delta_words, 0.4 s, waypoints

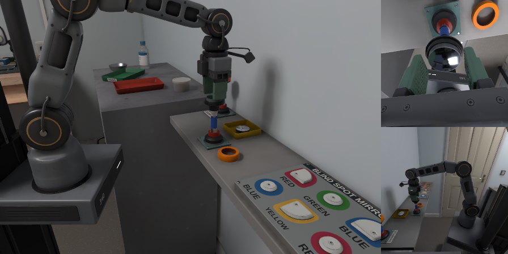R 64 231 752, 0 100 -1, 36 0 -93, 54. Base. Camera 394, -1 41 91, 100 2 0

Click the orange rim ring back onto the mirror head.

R right 20 up 21 near 51 tipaway 0 open 16
